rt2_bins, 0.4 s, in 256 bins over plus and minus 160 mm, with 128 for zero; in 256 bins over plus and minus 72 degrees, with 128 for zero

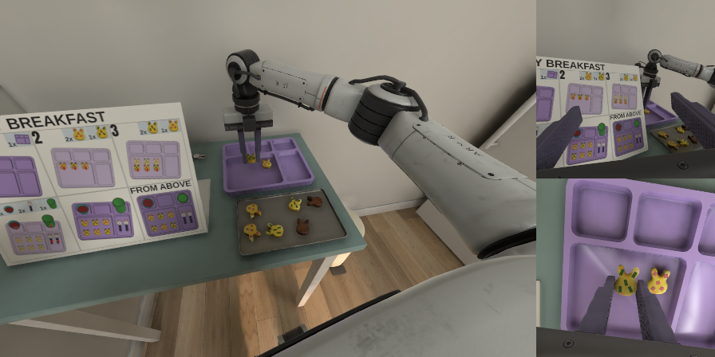R 597 -135 897, 0 0 -100, -16 -99 0, 31. L 323 298 1104, 71 -70 -6, -64 -68 34, 128. Base. Head -20 45. Camera 146 -28 1262, 67 -24 -71, -34 -94 0

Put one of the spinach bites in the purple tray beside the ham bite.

0 128 127 109 128 128 128 179 128 128 128 128 128 128 0 128 128 128 128 128
